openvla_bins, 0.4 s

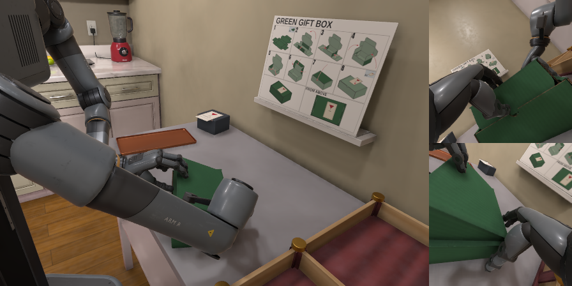R 39 198 672, -10 80 60, 39 -52 76, 96, tips 17 -10 123, 29 105 123, 6 104 124, -13 40 66. L -104 100 717, 74 54 40, -66 71 25, 44, tips 17 -17 123, 26 -78 125, 6 -78 125, -13 -41 65. Base. Camera 529, 4 -89 -45

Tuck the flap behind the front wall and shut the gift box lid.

128 128 128 128 128 128 254 128 128 128 128 127 128 128 128 128 128 128 128 121 131 129 122 110 172 162 128 132 128 128 123 128 128 123 128 128 128 128 128 128 128
